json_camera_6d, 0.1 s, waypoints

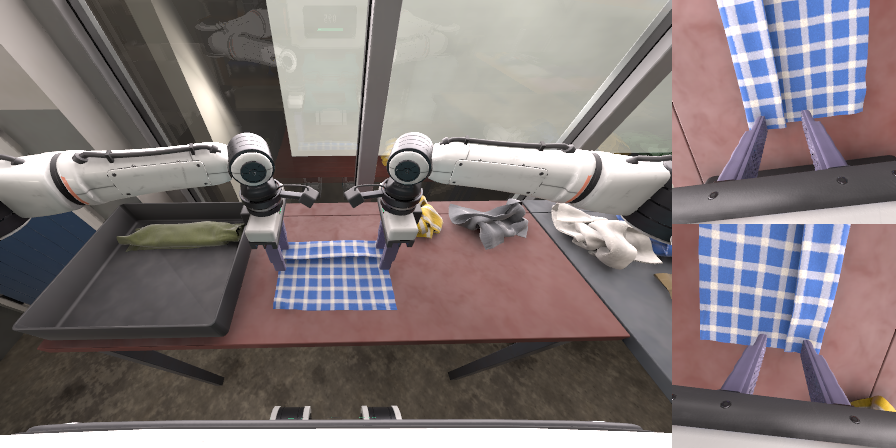R 112 72 533, 0 66 75, -2 -75 66, 48. L -128 74 529, 0 66 75, 2 75 -66, 48. Base. Head 0 49. Camera 1278, 0 -66 -75
{"right": {"position": [0.112, 0.072, 0.533], "rotation": [-1.000, 0.013, -0.012, -0.018, -0.751, 0.660], "gripper": 0.048}, "left": {"position": [-0.128, 0.074, 0.529], "rotation": [1.000, -0.016, 0.017, 0.023, 0.752, -0.659], "gripper": 0.048}, "base": [0.000, 0.000, 0.000], "head": [-0.003, 0.851]}

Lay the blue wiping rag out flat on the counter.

{"right": {"position": [0.117, 0.068, 0.522], "rotation": [-1.000, 0.014, -0.013, -0.019, -0.753, 0.658], "gripper": 0.044}, "left": {"position": [-0.129, 0.070, 0.519], "rotation": [1.000, -0.021, 0.012, 0.023, 0.748, -0.663], "gripper": 0.044}, "base": [0.000, 0.000, 0.000], "head": [-0.006, 0.850]}
